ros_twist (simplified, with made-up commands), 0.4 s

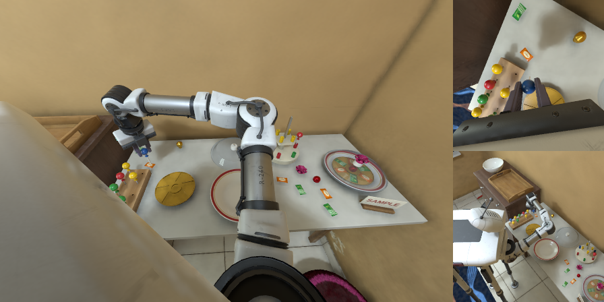R 409 543 928, 5 21 -98, 98 -21 0, 25. Base. Head 34 44. Camera 238 46 1332, 60 40 -69, 56 -83 0

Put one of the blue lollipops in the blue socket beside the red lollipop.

twist: {linear: {x: 0.216, y: -0.111, z: 0.009}, angular: {x: -0.01, y: 0.00, z: -0.28}}
gripper: {position: 0.021}
cmd_vel: {linear: {x: 0.000, y: 0.000}, angular: {z: 0.000}}
head: {pan: 0.00, tilt: 0.00}
